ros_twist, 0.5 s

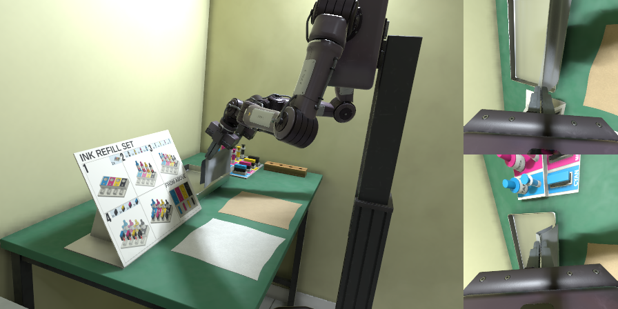R 467 -155 170, 46 0 -89, -89 0 -46, 2. L 472 56 169, 46 0 -89, -89 1 -46, 2. Base. Camera -45 1200 499, 34 -91 -25, -92 -37 9

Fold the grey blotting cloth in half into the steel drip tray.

right_twist: {linear: {x: 0.145, y: 0.013, z: -0.004}, angular: {x: 0.00, y: -0.09, z: 0.01}}
right_gripper: {position: 0.000}
left_twist: {linear: {x: 0.143, y: 0.012, z: -0.004}, angular: {x: 0.00, y: -0.07, z: 0.00}}
left_gripper: {position: 0.000}
cmd_vel: {linear: {x: 0.000, y: 0.000}, angular: {z: 0.000}}
